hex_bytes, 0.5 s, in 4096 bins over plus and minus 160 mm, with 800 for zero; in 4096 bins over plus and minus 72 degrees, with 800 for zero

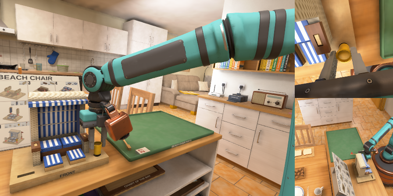R -148 270 506, 0 100 0, 79 0 61, 29. Base. Camera 1136, 2 18 98, 100 -9 0

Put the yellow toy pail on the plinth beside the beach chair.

7F87FB8917FE812800FCA800800800
